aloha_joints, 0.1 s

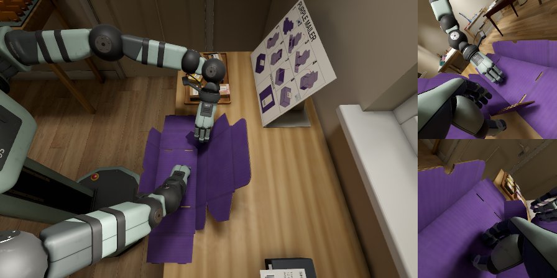R joints 110 14 25 89 -9 -16 -78, 516 -51 795, 1 0 -100, 25 97 0, 29, tips 13 19 104, 18 61 106, 4 61 105, -10 61 102. L joints 95 8 33 31 -23 -78 -80, 596 88 882, -9 -3 -100, 22 97 -5, 42, tips 13 -12 105, 18 -67 105, 3 -67 106, -10 -67 102. Torso joints 685. Base. Camera 599 -265 1476, 3 48 -88, 100 -7 0
[1.658, 0.138, 0.569, 0.544, -0.397, -1.370, -1.395, 0.52, 0.013, -0.012, 0.105, 0.018, -0.067, 0.105, 0.003, -0.067, 0.106, -0.010, -0.067, 0.102, 1.925, 0.243, 0.437, 1.555, -0.157, -0.288, -1.366, 0.36, 0.013, 0.019, 0.104, 0.018, 0.061, 0.106, 0.004, 0.061, 0.105, -0.010, 0.061, 0.102, 0.685, 0.000, 0.000, 0.000]

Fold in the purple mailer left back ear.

[1.649, 0.132, 0.577, 0.522, -0.388, -1.383, -1.400, 0.54, 0.013, -0.012, 0.105, 0.017, -0.068, 0.105, 0.003, -0.067, 0.105, -0.010, -0.068, 0.102, 1.895, 0.235, 0.423, 1.543, -0.148, -0.287, -1.378, 0.40, 0.010, 0.013, 0.105, 0.019, 0.056, 0.106, 0.004, 0.061, 0.105, -0.010, 0.061, 0.102, 0.684, 0.000, 0.000, 0.000]
